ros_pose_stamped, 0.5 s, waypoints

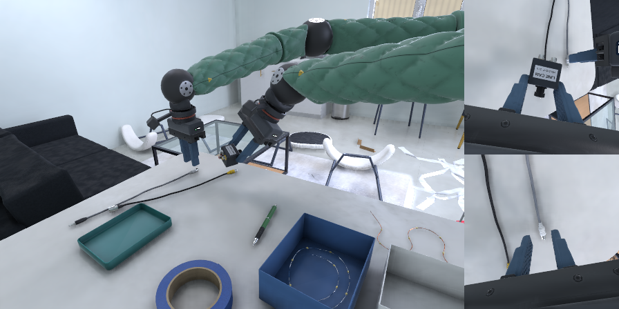R 1028 -320 46, -4 -2 -100, 50 -87 0, 30. L 916 -216 98, 54 -28 -79, 21 -87 45, 39. Camera 1060 379 364, -20 -89 -41, -97 24 -5
right_pose: {position: {x: 1.0277, y: -0.3199, z: 0.0461}, orientation: {x: 0.966, y: 0.259, z: -0.023, w: 0.005}}
right_gripper: {position: 0.0298}
left_pose: {position: {x: 0.9156, y: -0.2162, z: 0.0979}, orientation: {x: 0.932, y: 0.167, z: 0.254, w: 0.196}}
left_gripper: {position: 0.0390}

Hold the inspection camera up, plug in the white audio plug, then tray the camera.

right_pose: {position: {x: 1.0282, y: -0.3199, z: 0.0160}, orientation: {x: 0.967, y: 0.255, z: -0.024, w: 0.005}}
left_pose: {position: {x: 0.9156, y: -0.2162, z: 0.0980}, orientation: {x: 0.932, y: 0.168, z: 0.253, w: 0.196}}
left_gripper: {position: 0.0293}
